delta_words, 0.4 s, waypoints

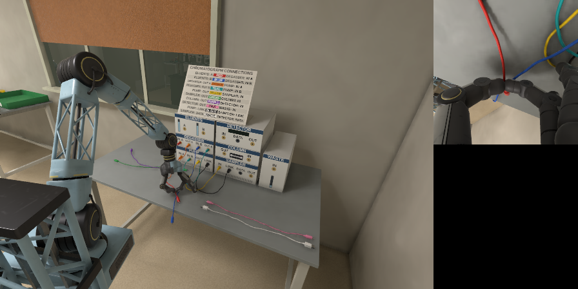R -189 745 910, 16 96 -23, 96 -10 28, 0, tips 0 -12 158, 30 95 176, 0 6 161, -30 96 176. Base. Camera 774, 2 45 89, 100 -4 0

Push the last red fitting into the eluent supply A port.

R left 47 up 19 away 25 tipnear 4 ccw 4 tipright 1 open 1t500509495i500500500m500483489r500498500 B500500500
